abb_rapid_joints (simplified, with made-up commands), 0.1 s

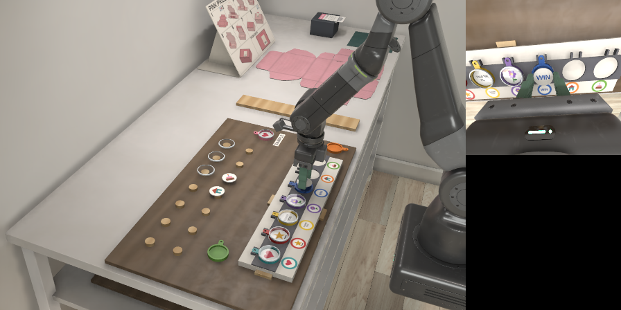R joints 4 36 109 0 35 -3, 436 -91 59, 0 0 -100, -1 -100 0, 40. Torso joints 447. Base. Camera 223 1006 886, 30 -77 -56, -93 -37 2
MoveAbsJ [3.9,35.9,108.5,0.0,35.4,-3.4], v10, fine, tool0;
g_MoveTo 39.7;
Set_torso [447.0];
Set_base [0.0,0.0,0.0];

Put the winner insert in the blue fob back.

MoveAbsJ [3.9,36.3,108.6,0.0,35.1,-2.8], v20, fine, tool0;
g_MoveTo 34.7;
Set_base [-0.1,-0.2,0.0];
